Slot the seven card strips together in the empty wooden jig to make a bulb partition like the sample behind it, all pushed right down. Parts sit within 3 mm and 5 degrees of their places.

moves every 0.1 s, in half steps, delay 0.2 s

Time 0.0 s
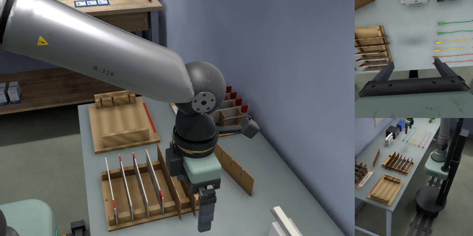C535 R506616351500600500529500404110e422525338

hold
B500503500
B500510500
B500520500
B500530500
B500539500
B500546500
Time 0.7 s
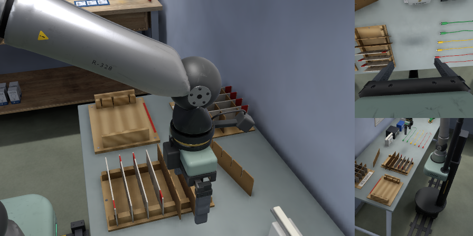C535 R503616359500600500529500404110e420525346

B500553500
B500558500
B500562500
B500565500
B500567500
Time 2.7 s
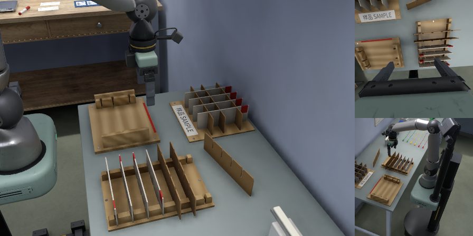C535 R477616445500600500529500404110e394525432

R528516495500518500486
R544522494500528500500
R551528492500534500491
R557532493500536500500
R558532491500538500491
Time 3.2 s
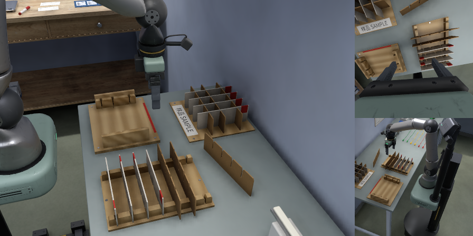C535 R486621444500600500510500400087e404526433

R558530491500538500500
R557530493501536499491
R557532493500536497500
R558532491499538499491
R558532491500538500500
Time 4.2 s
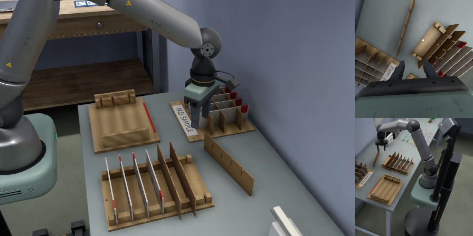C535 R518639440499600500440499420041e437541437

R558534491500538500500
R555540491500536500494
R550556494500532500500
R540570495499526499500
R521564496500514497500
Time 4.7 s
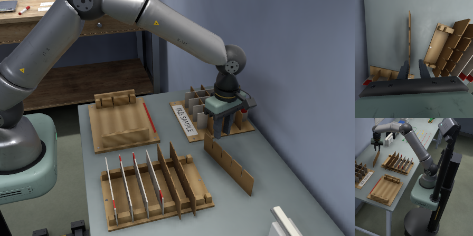C535 R534650438499600500417499445026e452554440

R504546499
R500524500
R501508501500500500500
hold
hold
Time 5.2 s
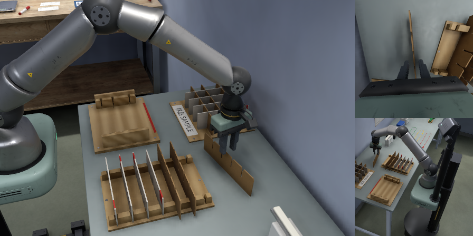C535 R537661438500600500413500450026e457559440

R499520499
R500538497
R501542499
R500532500
R499518499
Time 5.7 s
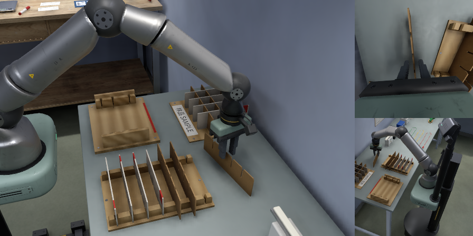C535 R537667437500600500413500450026e459562440

hold
hold
R501498501500500500474
hold
R500500500
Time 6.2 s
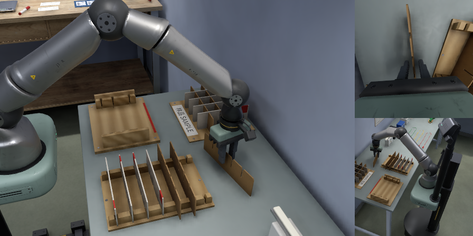C535 R537669437500600500413500450024e460563440

hold
hold
hold
R500476500
R500450500
R500424500
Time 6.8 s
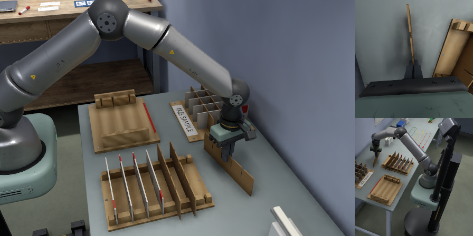C535 R537667437500600500413500450002e459562440

R497410503
R477412519500502500500
R455430537500504500500
R438460554499506501500
R427486562499506501500
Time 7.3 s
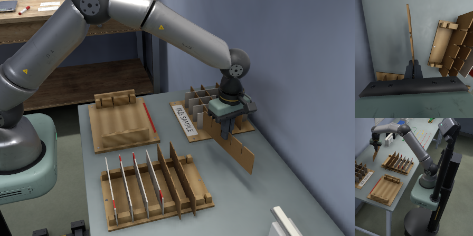C535 R531646441501600500413501451002e448551442

R421498568500506500500
R417500569501506501500
R419500569501508501500
R419500569500508500500
R419500569500506500500
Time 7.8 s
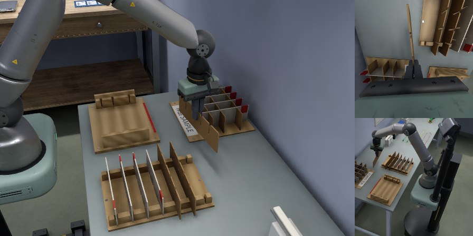C535 R510644460500600500410500457002e432540448

R419500569501506501500
R421500568500506503500
R420498566499506501500
R419498569500508500500
R421500568500508500500
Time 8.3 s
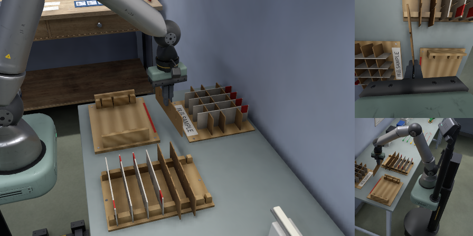C535 R487644478500600500407500463002e418533452

R421502568501506501500
R421504568501506501500
R427516562500506500500
R437530553500506500500
R461538532
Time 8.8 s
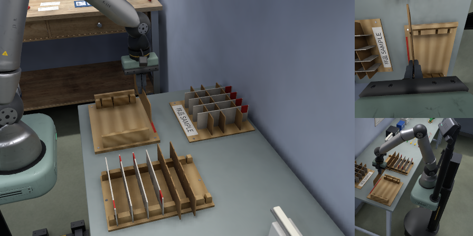C535 R465646497500600500405500469002e408530455

R484534515
R496522504
hold
hold
hold
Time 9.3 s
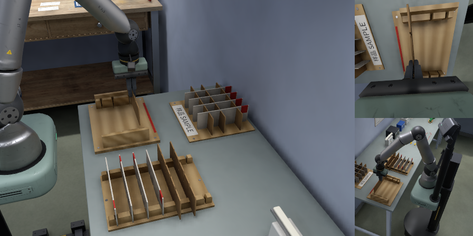C535 R459653501500600500404500471002e409532459

hold
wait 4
R503512500
R504528499
R503536500
R500536500
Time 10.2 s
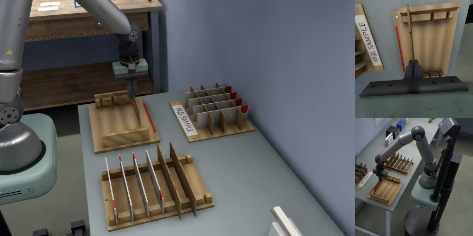C535 R460655501500600500404500471002e410533460

R500540500
R500542500
R500530500
R500516500500502500524
R500506500
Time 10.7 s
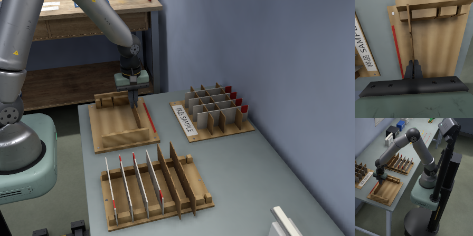C535 R460666501500600500404500471002e415537465

R500502500
hold
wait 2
R500476500
R501454496
R515446472
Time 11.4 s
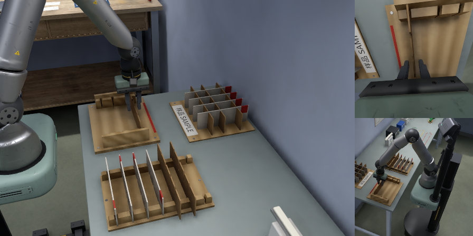C535 R460666501500600500404500471026e415536465

R529454444
R540472423
R544490413
R548500409
R547500408
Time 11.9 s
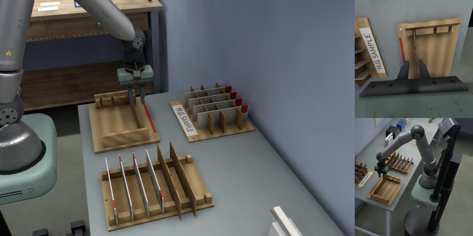C535 R467655488500600500404500471026e412532454

R547500408
R548500406
R548500409
R548500409
R547502408
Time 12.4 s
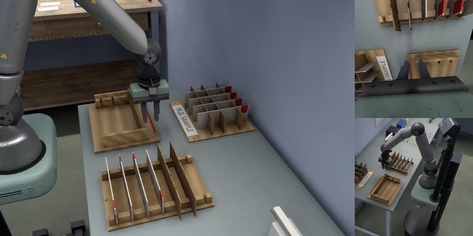C535 R481655462500600500404500471026e419533447

R547500408
R547500408e533512465
R546502409
R544504413
R540508423
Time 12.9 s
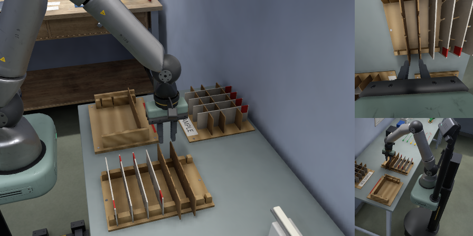C535 R494655436500600500404500472026e428536439

R529516447
R516522471
R506516489
hold
hold
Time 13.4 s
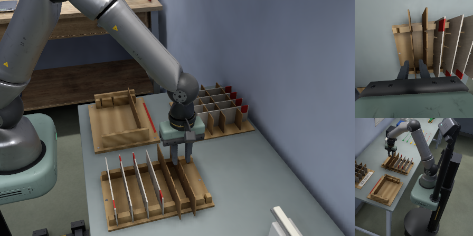C535 R502659421500600500404500471026e436540434

hold
R501520499
R503538500500498500500
R503540500
R500532500
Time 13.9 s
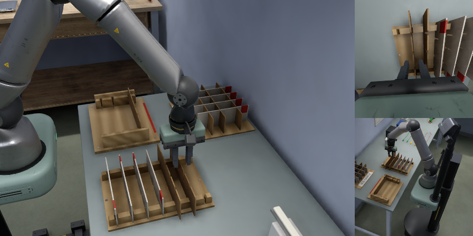C535 R502662421500600500404500471026e438542434

R500518500
hold
hold
R500500500500500500474
hold
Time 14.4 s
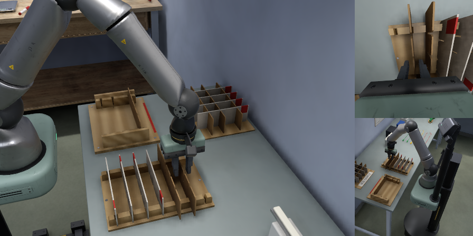C535 R503668421500600500404500471026e441544434

hold
hold
hold
hold
R500476500
R499448501
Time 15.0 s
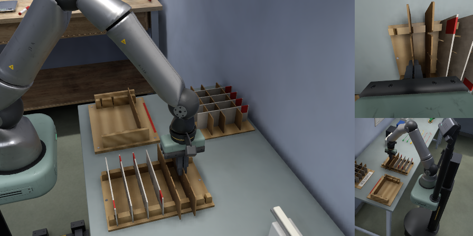C535 R502668421500600500404500471002e441544434

R496422507
R488410517
R470422540
R451444564
R442470578
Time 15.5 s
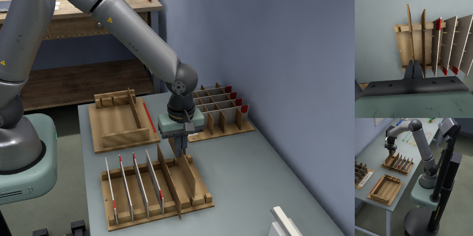C535 R499648426500600500404500471002e427535436

R436490584
R435500585
R436500586
R436500586
R436500586
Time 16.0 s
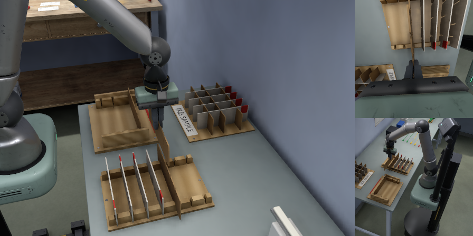C535 R481644448500600500404500471002e411529440

R435500585
R435500585
R436500586
R436500586
R436498586
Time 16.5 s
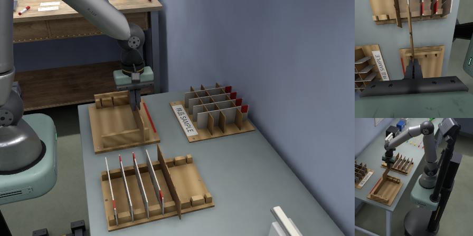C535 R463644472500600500404500471002e401527442

R436502584
R442516578
R449530568
R468538542
R487536518
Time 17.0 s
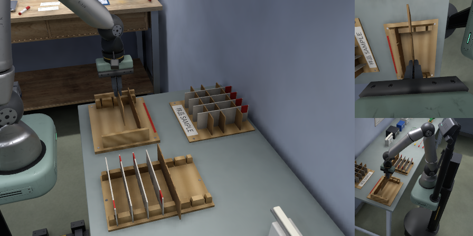C535 R446647494500600500404500471002e400527447

R497522506
hold
hold
hold
R501514499
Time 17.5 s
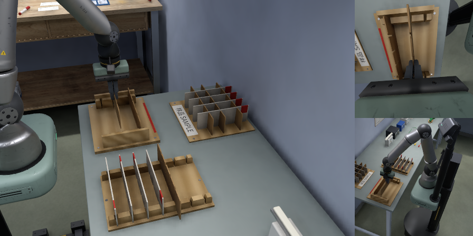C535 R444653496500600500404500471002e402528451

R503530497
R503536500501502499500
R500536500
R500542500
R500544500
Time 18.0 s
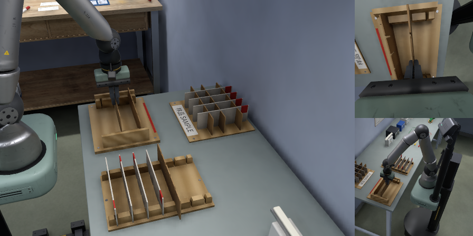C535 R445660496500600501404501471002e406530455

R500530500
R500514500500500500524
R500506500
hold
hold
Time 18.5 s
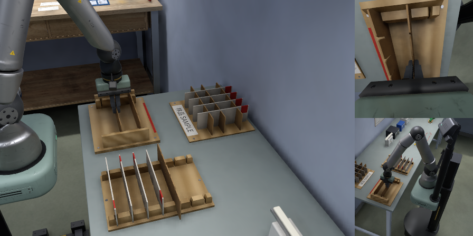C535 R445667496500600501404501471026e410533459

hold
hold
hold
R500476500
R503452494
R516444473
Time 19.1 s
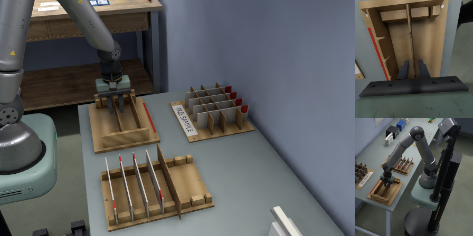C535 R445666496500600501404500471026e409532458

R532450447
R545470426
R551490415
R555500411
R554500409
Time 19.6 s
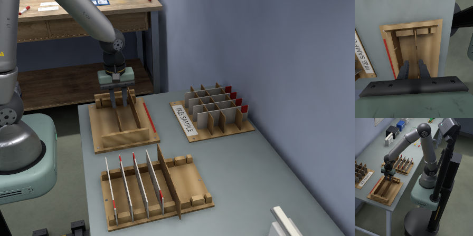C535 R453655483500600501404501471026e405528447

R554500409
R553500410
R553500410
R554500409
R555502411
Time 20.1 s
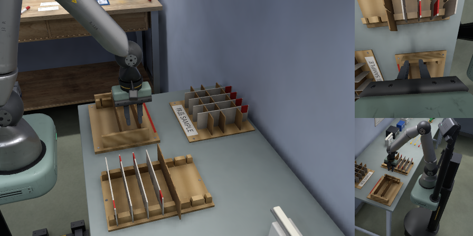C535 R468655458500600501404500471026e410529441

R555500411
R553500410
R553502410
R551504415
R547508424
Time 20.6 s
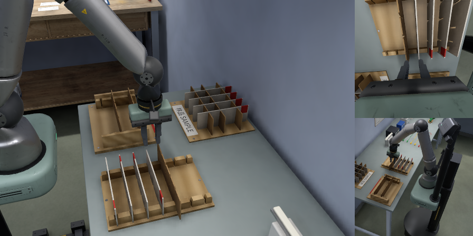C535 R483655433500600501404500471026e421532436

R532516447e536518477
R518522469
R507516487
hold
hold
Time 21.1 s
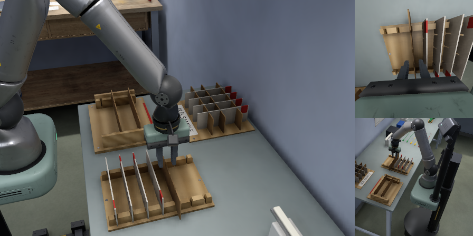C535 R493659418500600501404500471026e430536431

hold
R500518500497498500500
R501538499
R503542500
R500532500
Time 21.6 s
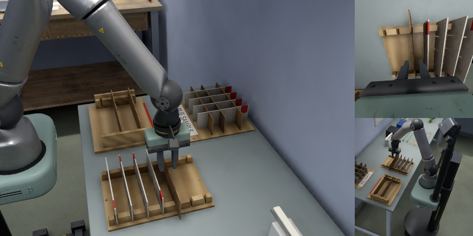C535 R493663418500600500404500470026e432538431

R500518500
hold
hold
R499500501500500500474
hold
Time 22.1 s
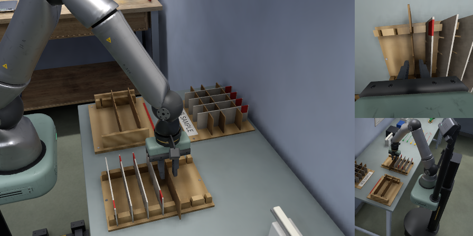C535 R493667418500600500404500471026e436540431

R500500500
hold
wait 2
R500476500
R500448500
R496422507
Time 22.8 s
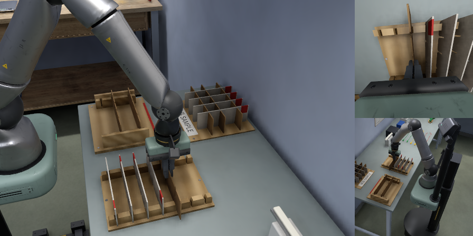C535 R493667418500600500404500471002e434539431

R488410517
R468420542
R451444564
R441470577
R435490582
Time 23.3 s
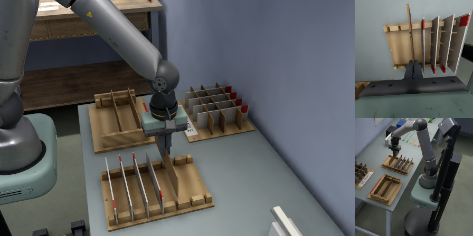C535 R488646425501600500404501471002e415530434

R435500585
R435500585
R435500588
R435500588
R435500585
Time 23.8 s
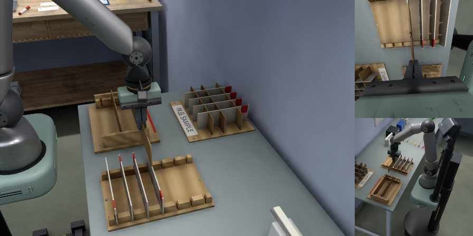C535 R470644448501600499404500471002e401526436

R435500585
R433500586
R433500586
R435500585
R436502584
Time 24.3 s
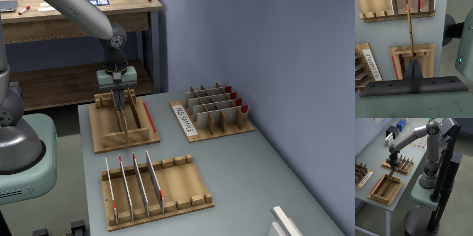C535 R451644472501600499404500471002e393525437

R441516580
R449530568
R468538542
R487536518
R497522506
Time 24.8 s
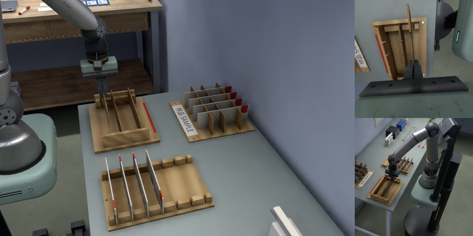C535 R435649492501600499404500470002e395526444

R499506501
hold
hold
R501516499
R503530497500502500500
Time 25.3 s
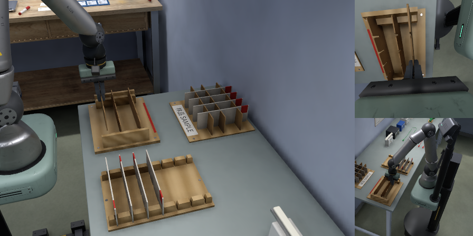C535 R434652494500600500404500471002e397526445

R504536499
R501536499
R500540500
R500544500
R500532500
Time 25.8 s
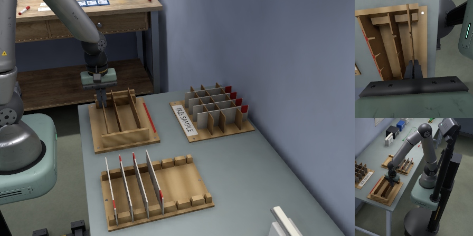C535 R434661493500600500404500471002e404529452

R500516500500500500524
R500506500
hold
hold
hold
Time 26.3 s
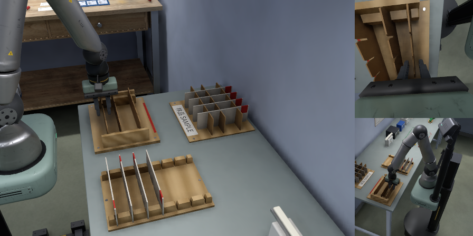C535 R434667493500600499404500471026e407531455

hold
R500474500
R503450494
R516444471
R535452444
